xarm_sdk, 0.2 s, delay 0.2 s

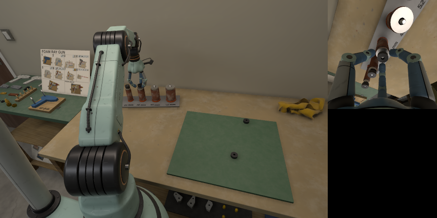R 625 208 126, 0 -1 -100, -99 -14 0, 38, tips 0 -27 146, 23 14 147, -24 14 146. Base. Camera -204 -253 664, 73 29 -62, 30 -95 -9
arm.set_servo_cartesian([625.0, 208.5, 126.4, -179.9, -0.4, -82.0])
arm.set_gripper_position(226)
arm.move_thumb(0.0, -26.7, 146.2)
arm.move_index(23.0, 13.6, 146.8)
arm.move_middle(-23.7, 13.5, 146.3)
base.move(0.0, 0.0, 0.0)

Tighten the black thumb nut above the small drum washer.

arm.set_servo_cartesian([624.9, 208.3, 126.4, -179.9, -0.4, -84.0])
arm.set_gripper_position(136)
arm.move_thumb(0.0, -19.5, 146.7)
arm.move_index(14.4, 8.5, 146.3)
arm.move_middle(-17.0, 10.1, 146.9)
base.move(0.1, 0.1, 0.0)
